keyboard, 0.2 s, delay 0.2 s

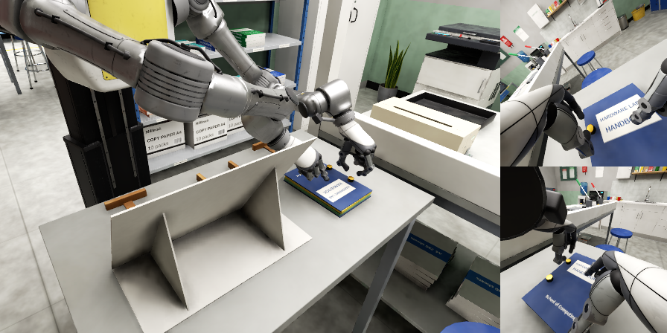R 192 501 760, 28 85 44, 81 4 -58, 71, tips 9 -10 133, 17 107 136, 7 47 81, -11 43 72. L 325 507 767, 3 100 -2, -74 3 67, 12, tips 16 -31 123, 18 -72 123, 6 -47 79, -11 -43 71. Base. Camera 565, 2 55 84, 100 -4 0

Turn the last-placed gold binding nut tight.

L> x1
